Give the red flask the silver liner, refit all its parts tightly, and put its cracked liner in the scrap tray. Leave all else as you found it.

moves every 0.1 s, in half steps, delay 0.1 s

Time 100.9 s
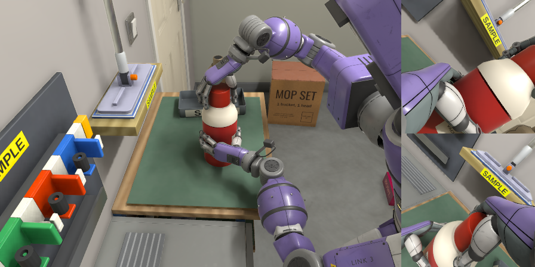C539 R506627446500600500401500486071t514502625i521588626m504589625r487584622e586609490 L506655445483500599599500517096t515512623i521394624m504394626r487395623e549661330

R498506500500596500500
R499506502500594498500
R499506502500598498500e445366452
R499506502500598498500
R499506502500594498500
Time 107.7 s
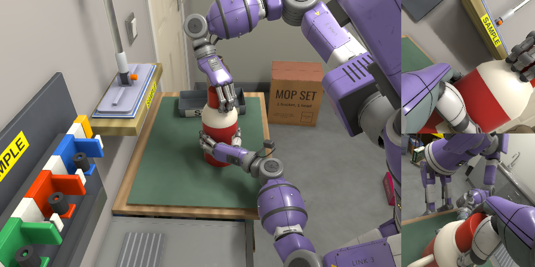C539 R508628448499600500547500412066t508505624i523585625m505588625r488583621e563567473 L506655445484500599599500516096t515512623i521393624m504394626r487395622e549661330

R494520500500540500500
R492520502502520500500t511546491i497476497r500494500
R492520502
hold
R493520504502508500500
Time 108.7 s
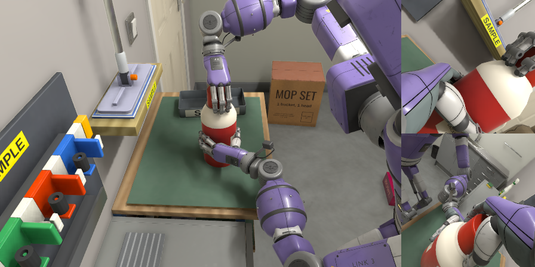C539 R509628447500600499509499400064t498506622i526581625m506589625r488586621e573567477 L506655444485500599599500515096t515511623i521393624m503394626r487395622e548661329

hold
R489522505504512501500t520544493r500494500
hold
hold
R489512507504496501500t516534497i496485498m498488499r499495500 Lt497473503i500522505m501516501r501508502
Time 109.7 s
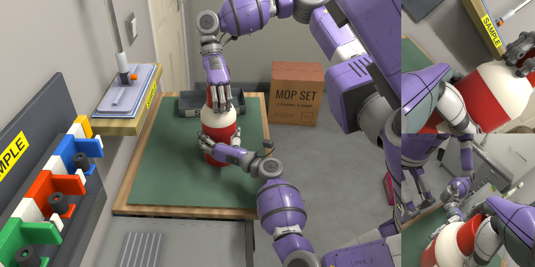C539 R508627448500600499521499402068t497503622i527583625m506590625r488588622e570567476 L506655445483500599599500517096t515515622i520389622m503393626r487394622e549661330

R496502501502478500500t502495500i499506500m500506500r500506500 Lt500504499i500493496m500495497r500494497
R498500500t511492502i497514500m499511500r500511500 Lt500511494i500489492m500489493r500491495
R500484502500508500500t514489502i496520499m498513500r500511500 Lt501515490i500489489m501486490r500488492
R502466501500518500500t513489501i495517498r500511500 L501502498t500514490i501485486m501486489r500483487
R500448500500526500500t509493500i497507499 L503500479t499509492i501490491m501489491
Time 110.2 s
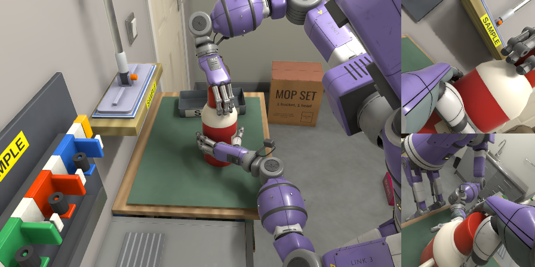C539 R507627448500600500534500406091t505495623i524599625m506602625r488600622e566566474 L507655446483500599599500517096t515526616i521380616m503382618r487384616e549661330

R500440498500530500500 L506496459t500504495i500496497m500494495r500493494
R500434498500534500500t503500500e533484502 L509494438i500501501m500498498r500498499e512520441
R500432500500536500500 L512494425e528532431
R500432500500534500500t501500500 L513494420e542536430
R500434500500532500500 L514492422e547534433
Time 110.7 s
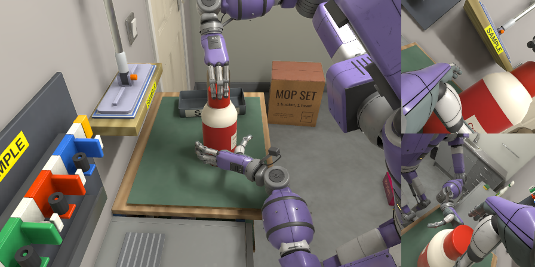C539 R507611448500600500507500400096t514488623i522606624m505606625r488607622e574561474 L509654434483500599599500517096t515535608i521372608m504372610r487371606e552665319

R500444500500528500500 L510494434e544526446
R500458500500522500500 L508496451e535520460
R500476500 L505498472
R500492500500504500500 L501500489
hold
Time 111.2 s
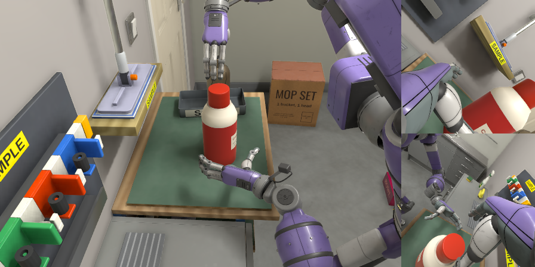C539 R508598448500600500485500401096t515488623i522606624m505606625r488607622e580556472 L511653418483500599599500517096t516535608i521372608m504372610r487371606e561671306

hold
hold
hold
hold
hold
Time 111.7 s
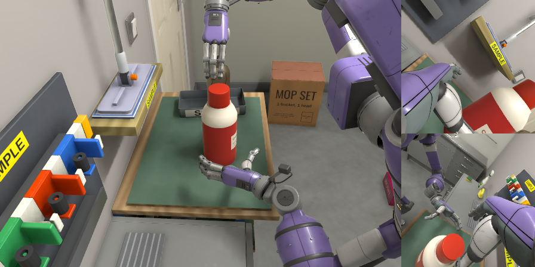C539 R507598448500600500485500401096t515488623i522606624m505606625r488607622e580556472 L511652418483500599599500517096t516535608i521372608m504372610r487371606e561671306

hold
hold
hold
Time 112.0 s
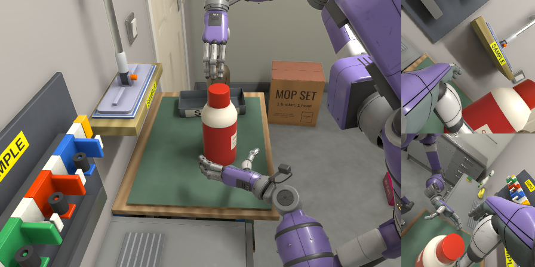C539 R507598448500600500485500401096t515488623i522606624m505606625r488607622e580556472 L511652418483500599599500517096t516535608i521372608m504372610r487371606e561671306

hold
hold
hold
hold
hold
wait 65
done
